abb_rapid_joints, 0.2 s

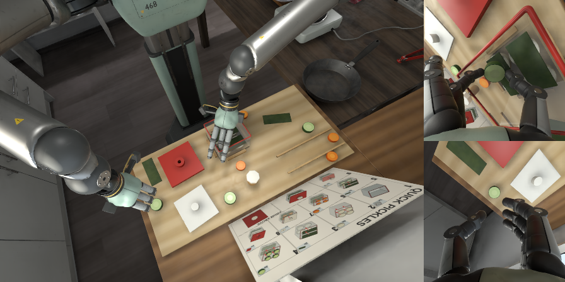R joints 108 48 -119 95 -74 11 88, 549 -328 163, 0 0 -100, 67 74 0, 30, tips 0 -25 145, 23 23 147, 0 23 147, -23 23 147. L joints 87 24 -112 115 -48 -29 127, 469 -15 69, 30 -31 -90, -64 63 -44, 37, tips 0 29 145, 23 -92 138, 0 -26 146, -23 -92 138. Torso joints 807. Base. Camera 777 -138 761, -43 11 -90, 44 89 -10
T_ROB_R: MoveAbsJ [108.4,48.5,-119.1,95.4,-73.6,10.7,87.6], vmax, fine, tool0;
T_ROB_R: g_MoveTo 29.5;
T_ROB_R: Set_thumb [0.0,-24.6,144.9];
T_ROB_R: Set_index [23.0,22.9,146.6];
T_ROB_R: Set_middle [0.0,22.7,146.6];
T_ROB_R: Set_ring [-23.0,23.1,146.7];
T_ROB_L: MoveAbsJ [87.1,24.0,-112.4,115.3,-48.3,-29.2,126.9], vmax, fine, tool0;
T_ROB_L: g_MoveTo 36.7;
T_ROB_L: Set_thumb [0.0,28.6,144.8];
T_ROB_L: Set_index [23.0,-92.0,137.6];
T_ROB_L: Set_middle [0.0,-25.8,146.3];
T_ROB_L: Set_ring [-23.0,-92.0,137.6];
Set_torso [806.6];
Set_base [0.0,0.0,0.0];

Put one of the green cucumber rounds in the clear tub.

T_ROB_R: MoveAbsJ [108.4,48.5,-119.1,95.5,-73.6,10.7,87.6], vmax, fine, tool0;
T_ROB_R: g_MoveTo 30.0;
T_ROB_R: Set_index [23.0,23.1,146.2];
T_ROB_R: Set_middle [0.0,22.8,146.5];
T_ROB_L: MoveAbsJ [86.4,23.9,-112.6,114.8,-47.7,-29.6,126.2], vmax, fine, tool0;
T_ROB_L: g_MoveTo 22.4;
T_ROB_L: Set_thumb [0.0,28.1,144.8];
T_ROB_L: Set_index [23.0,-91.5,137.1];
T_ROB_L: Set_middle [0.0,-25.3,146.3];
T_ROB_L: Set_ring [-23.0,-91.5,137.1];
